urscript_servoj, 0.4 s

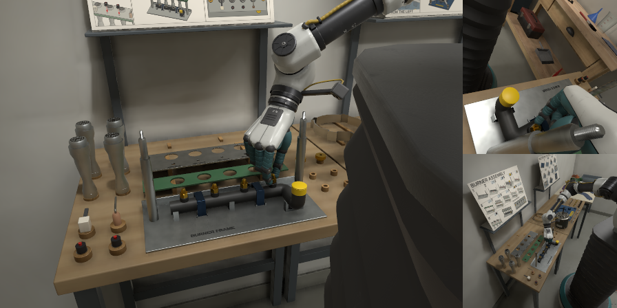R joints -37 70 101 107 -43 -82, 230 -415 57, 0 0 -100, 42 91 0, 4, tips 13 32 124, 16 60 124, 7 44 67, -10 40 60, -22 40 54. Torso joints 462. Base. Camera 179 170 393, 20 -88 -44, -98 -22 -2
servoj([-0.6396, 1.2152, 1.7620, 1.8743, -0.7507, -1.4387])
rq_move(244)
set_thumb([0.013, 0.032, 0.124])
set_index([0.016, 0.060, 0.124])
set_middle([0.007, 0.044, 0.067])
set_ring([-0.010, 0.040, 0.060])
set_little([-0.022, 0.040, 0.054])
set_torso([0.462])
set_base([0.000, 0.000, 0.0000])

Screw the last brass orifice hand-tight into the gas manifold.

servoj([-0.4630, 1.0880, 1.6932, 1.7490, -1.1018, -1.6252])
rq_move(247)
set_thumb([0.013, 0.033, 0.124])
set_index([0.016, 0.059, 0.124])
set_middle([0.006, 0.044, 0.067])
set_ring([-0.010, 0.040, 0.059])
set_little([-0.021, 0.040, 0.053])
set_base([0.000, 0.000, 0.0002])
